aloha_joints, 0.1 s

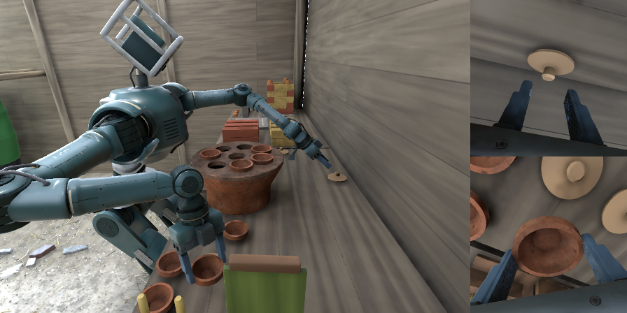R joints 101 102 -110 131 -109 81 -103, 305 -434 83, 15 -14 -98, 71 70 1, 75. L joints 94 21 -121 68 57 -39 75, 708 149 77, 71 -1 -70, 1 100 -1, 40. Torso joints 300. Base. Camera 429 -852 527, -10 92 -38, 99 9 -5
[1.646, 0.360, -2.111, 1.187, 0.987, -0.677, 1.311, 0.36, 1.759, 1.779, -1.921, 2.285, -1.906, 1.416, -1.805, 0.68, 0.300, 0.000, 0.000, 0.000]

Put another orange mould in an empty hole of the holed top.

[1.646, 0.361, -2.111, 1.188, 0.986, -0.677, 1.312, 0.36, 1.789, 1.666, -1.846, 2.347, -1.828, 1.517, -1.666, 0.59, 0.300, 0.000, 0.000, 0.000]
